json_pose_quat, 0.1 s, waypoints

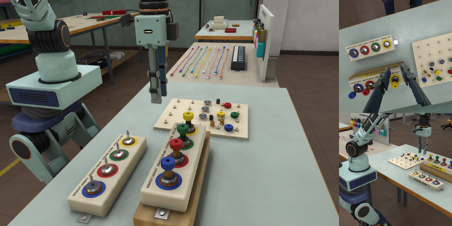R 474 -180 1047, 0 0 -100, -1 100 0, 36. Base. Camera 661 -720 1277, -26 85 -46, 96 27 -3
{"arm": {"position": [0.474, -0.180, 1.047], "rotation": [0.001, -0.007, 1.000, 0.001], "gripper": 0.036}, "base": [0.000, 0.000, 0.000]}

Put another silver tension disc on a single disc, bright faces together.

{"arm": {"position": [0.513, -0.088, 1.030], "rotation": [0.002, -0.003, 1.000, 0.001], "gripper": 0.037}}
